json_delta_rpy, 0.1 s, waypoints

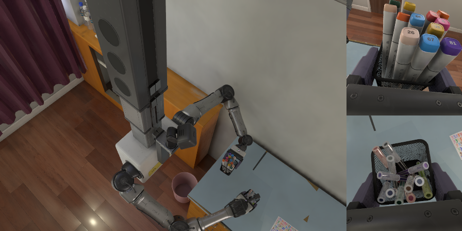R 579 210 1002, 14 70 -70, 98 -19 1, 79. L 367 319 1023, 7 -98 -20, -100 -7 0, 79. Base. Camera 507 -385 2597, -34 39 -85, 74 67 1

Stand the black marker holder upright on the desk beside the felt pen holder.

{"right": {"position": {"x": -0.1, "y": 0.1, "z": -9.1}, "rotation": {"roll": 0.5, "pitch": 0.4, "yaw": -0.5}, "grip": 0.78}, "left": {"position": {"x": -0.2, "y": 0.0, "z": -9.4}, "rotation": {"roll": 0.2, "pitch": 0.0, "yaw": 0.3}, "grip": 0.78}}
